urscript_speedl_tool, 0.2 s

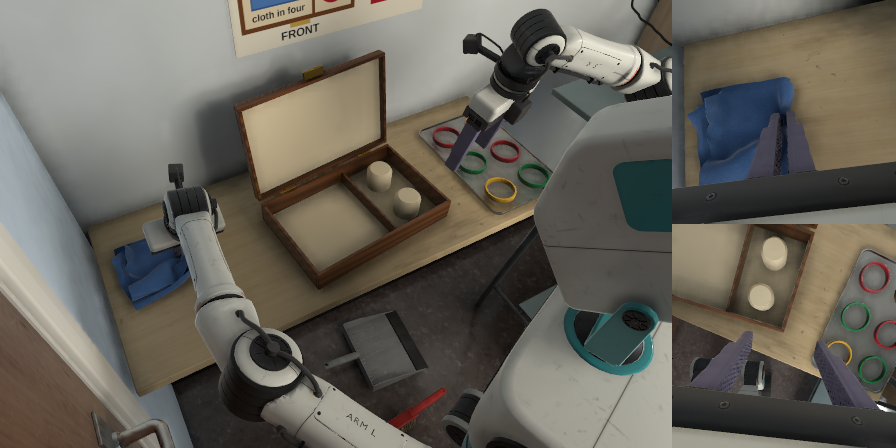R 259 639 706, -15 98 15, 72 0 69, 82. L -290 813 606, -30 88 37, 87 9 49, 8. Base. Camera 1652, 2 77 64, 100 -2 0

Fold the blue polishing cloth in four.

speedl(in_tool([0.000, 0.000, 0.000, 0.00, 0.00, 0.00]), a=5) # right
rq_move(91) # right
speedl(in_tool([0.032, 0.016, -0.059, 0.00, 0.00, 0.00]), a=5) # left
rq_move(244) # left
set_base([0.000, 0.000, 0.00])
